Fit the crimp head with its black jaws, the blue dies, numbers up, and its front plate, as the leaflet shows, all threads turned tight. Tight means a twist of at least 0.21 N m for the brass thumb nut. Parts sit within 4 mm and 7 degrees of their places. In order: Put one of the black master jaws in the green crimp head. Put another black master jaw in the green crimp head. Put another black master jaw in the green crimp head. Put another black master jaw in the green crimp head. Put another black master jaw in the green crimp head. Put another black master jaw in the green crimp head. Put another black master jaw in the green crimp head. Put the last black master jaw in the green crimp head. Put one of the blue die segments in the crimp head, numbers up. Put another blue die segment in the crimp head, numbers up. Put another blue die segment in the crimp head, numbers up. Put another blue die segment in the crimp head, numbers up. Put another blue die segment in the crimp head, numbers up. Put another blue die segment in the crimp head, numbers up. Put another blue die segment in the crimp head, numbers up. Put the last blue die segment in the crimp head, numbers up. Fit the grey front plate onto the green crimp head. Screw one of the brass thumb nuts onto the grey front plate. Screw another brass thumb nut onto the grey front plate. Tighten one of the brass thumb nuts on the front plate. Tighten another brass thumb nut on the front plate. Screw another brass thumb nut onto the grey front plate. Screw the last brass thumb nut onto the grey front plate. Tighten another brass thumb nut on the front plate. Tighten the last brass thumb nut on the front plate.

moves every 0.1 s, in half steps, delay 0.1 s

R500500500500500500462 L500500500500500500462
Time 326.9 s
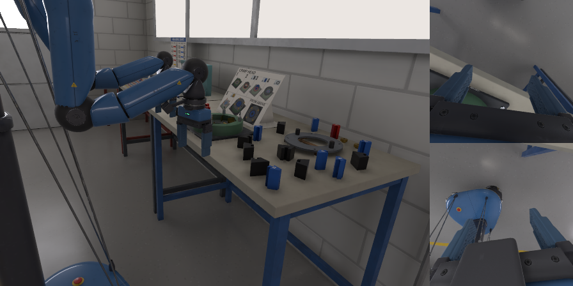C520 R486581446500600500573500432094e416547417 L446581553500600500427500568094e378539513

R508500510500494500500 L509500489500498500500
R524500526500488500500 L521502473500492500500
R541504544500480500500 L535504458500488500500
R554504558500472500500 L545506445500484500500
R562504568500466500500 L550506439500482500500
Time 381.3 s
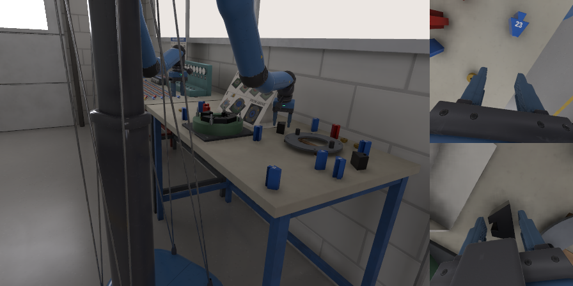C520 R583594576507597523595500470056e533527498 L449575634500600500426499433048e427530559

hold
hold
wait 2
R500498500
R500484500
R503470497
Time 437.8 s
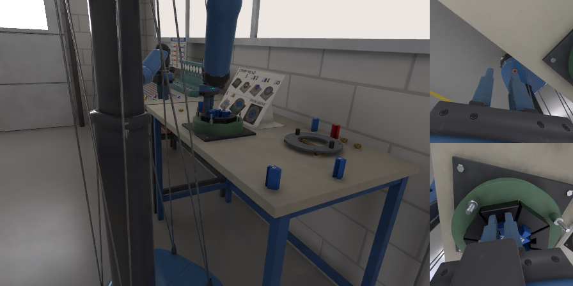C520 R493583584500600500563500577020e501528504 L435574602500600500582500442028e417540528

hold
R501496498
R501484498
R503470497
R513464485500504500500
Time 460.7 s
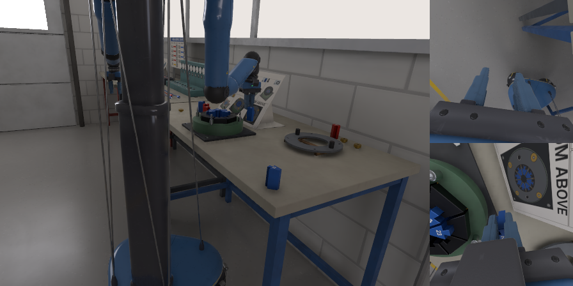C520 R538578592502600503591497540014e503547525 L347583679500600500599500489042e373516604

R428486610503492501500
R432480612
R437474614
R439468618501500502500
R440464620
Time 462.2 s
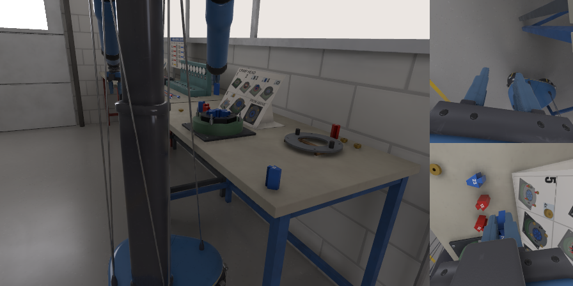C520 R501560657500600501589500545014e501526580 L347584679500600500599500489042e373516604

B499501497
B497503489
B494505479
B490507470
B488509462
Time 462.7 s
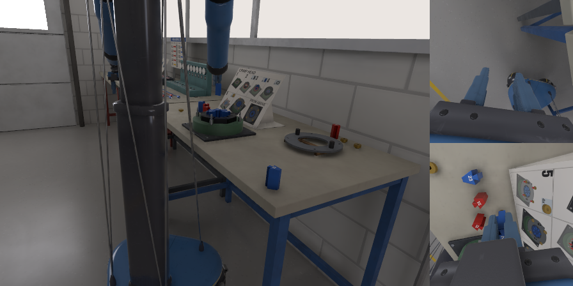C520 R505561653500600500591500541014e503526575 L353584682500600500599500484042e376516606

B486511454
B483513447
B481514441
B480516434
B479518429
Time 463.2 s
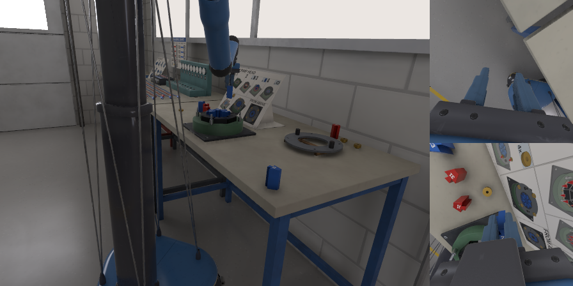C520 R524561631500600501598500522014e506526553 L380584690500600500594500465042e389516611

B477519426
B476519423
B476519421
B476519421
B476520421
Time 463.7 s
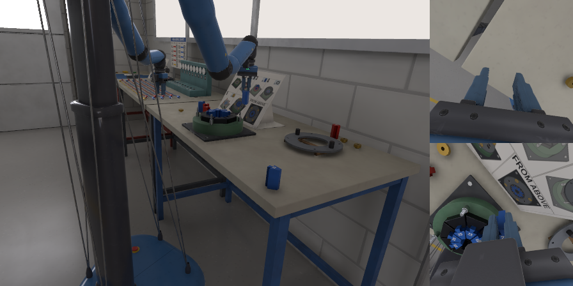C520 R542560592500600501600500492014e502526523 L422583691500600500579500439042e407516613

B477519423
B478518426
B479517430
B480517434
B482515440
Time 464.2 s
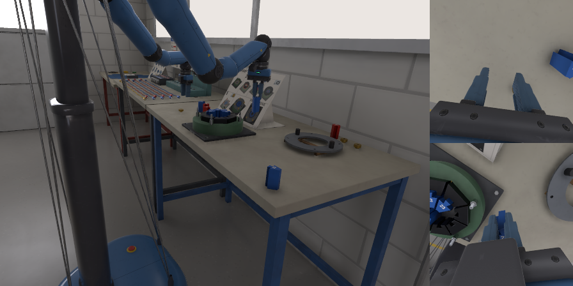C520 R548560552500600501593500464014e491526497 L461584680500600500559500419042e425516610

B483512447
B485510454
B488509462
B491507471
R500498502498500502500 B494505480
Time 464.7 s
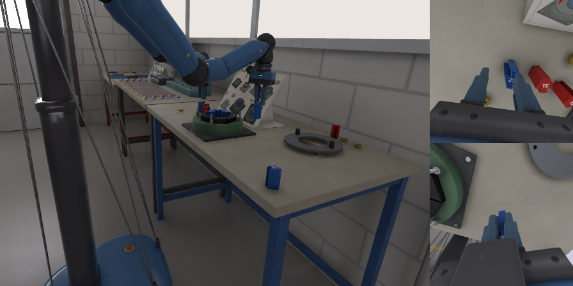C520 R546560525500600501585500448014e481526484 L484583668500600500543500410042e434516606

B497503489
hold
hold
hold
hold
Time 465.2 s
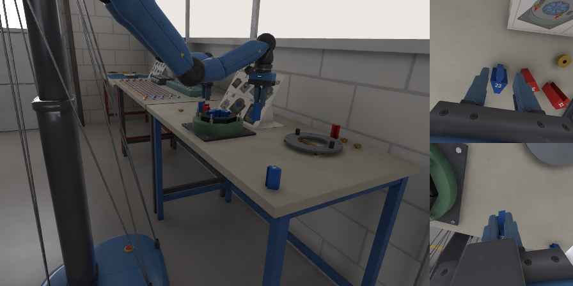C520 R546561522500600500584500445014e480526483 L487584666500600500540500409042e435516605

hold
hold
hold
hold
R485498513500526500500
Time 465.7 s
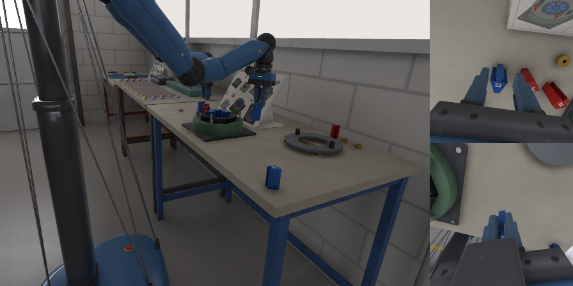C520 R545561522500600500584500446014e480526483 L487584666500600500540500409042e435516605

R470500528500556500500
R457500541498578500500
R448500550498594500500
R443502554500602500500
R443504554500604502500
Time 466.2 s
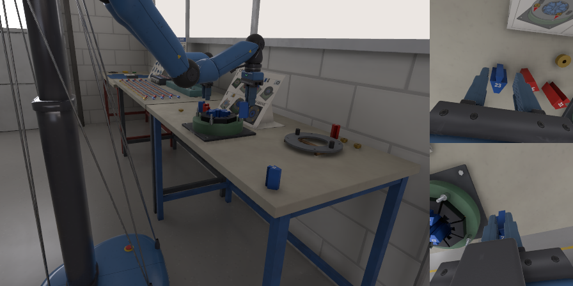C520 R534562534500600500522500402014e473528487 L487584666500600500540500409042e435516605

R443502554500602502500
R445502554500604500500
R446504552500604500500
R444502552500604502500
R444502552500604502500
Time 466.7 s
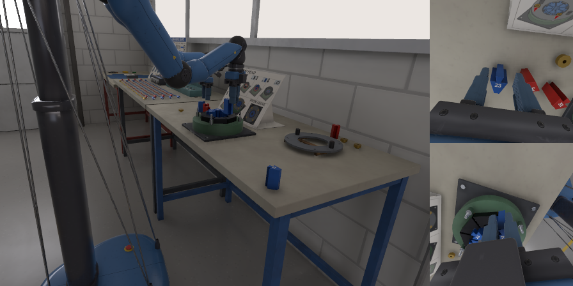C520 R517564550500600499423499436014e466529493 L487584666500600500540500409042e435516605

R448502552500600500500
R454500544502584500500
R465498531502564500500
R481498516500538500500
hold
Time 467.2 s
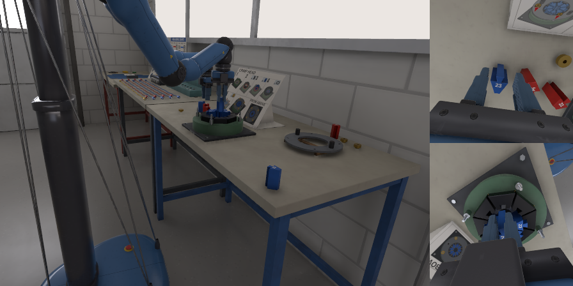C520 R507565559500600499401500490014e462528497 L487584666500600500540500409042e435516605

hold
R500496498502500500500
hold
R500498500502500500500
R498502498502502500500
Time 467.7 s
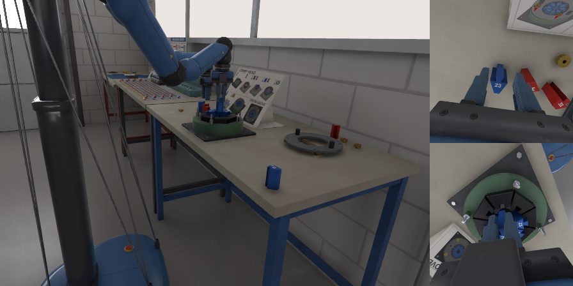C520 R508565559500600500400500491014e462528497 L487584666500600500540500409042e435516605

R498508496
R498512498500502500500
R498514498
R498514500
R498514500502500500500
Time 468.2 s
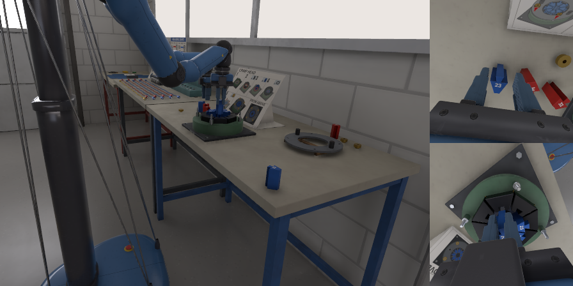C520 R507569558500600500400500492014e461529496 L487584666500600500540500409042e435516605

R498514500
R500514498
hold
hold
R498502500
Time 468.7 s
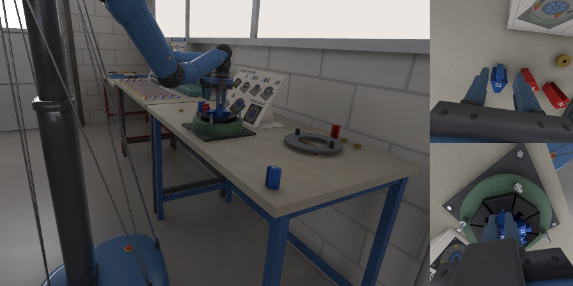C520 R507571558500600500400500492014e461530495 L487584666500600500540500409042e435516605

hold
R500500500
R500492500
R500484500
hold
R498492500
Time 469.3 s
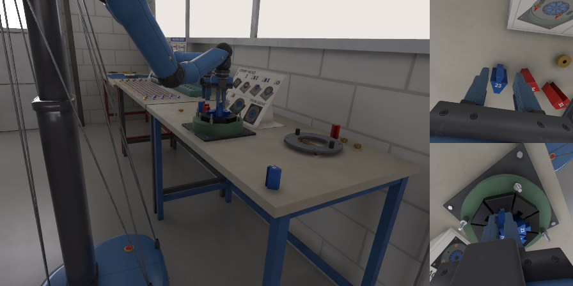C520 R507570559499600500400499492014e461530496 L487584666500600500540500409042e435516605

hold
hold
hold
hold
R500502500
R500506498
